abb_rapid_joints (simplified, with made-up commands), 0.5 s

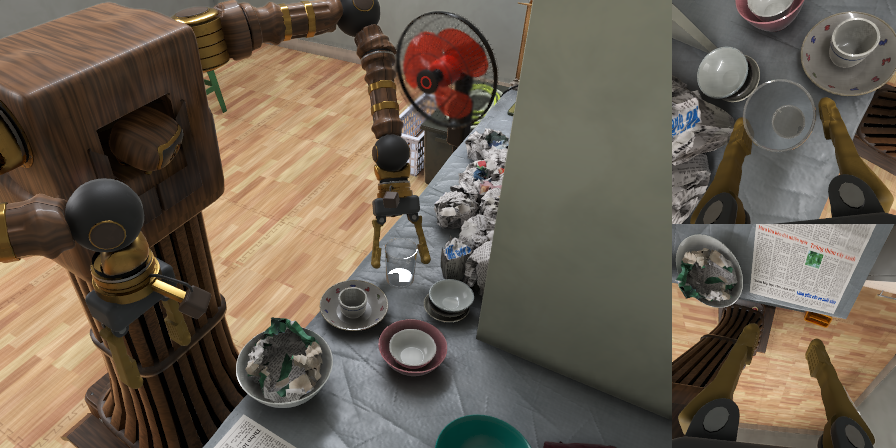R joints 116 53 70 112 104 85 -124, 428 -250 275, 0 0 -100, 0 -100 0, 60. L joints 98 61 41 106 -90 -9 -10, 470 272 50, 41 -48 -77, -75 -66 1, 82. Torso joints 330. Camera 886 -481 829, -47 62 -63, 81 58 -4
T_ROB_R: MoveAbsJ [116.3,53.2,70.3,112.5,104.0,85.3,-123.9], v10, fine, tool0;
T_ROB_R: g_MoveTo 60.1;
T_ROB_L: MoveAbsJ [97.7,60.9,41.0,105.6,-90.4,-8.5,-10.2], v10, fine, tool0;
T_ROB_L: g_MoveTo 82.4;
Set_torso [330.1];

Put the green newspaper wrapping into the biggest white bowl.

T_ROB_L: MoveAbsJ [109.7,72.6,40.5,114.6,-89.1,-23.0,-13.9], v150, fine, tool0;
